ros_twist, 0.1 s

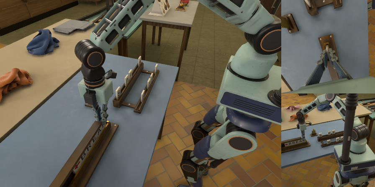R 471 389 102, 2 1 -100, -99 -17 -2, 7. Base. Camera 149 693 612, 34 -67 -66, -88 -47 2

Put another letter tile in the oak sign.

twist: {linear: {x: -0.001, y: 0.003, z: 0.002}, angular: {x: 0.01, y: 0.04, z: 0.00}}
gripper: {position: 0.026}
cmd_vel: {linear: {x: 0.000, y: 0.000}, angular: {z: 0.00}}
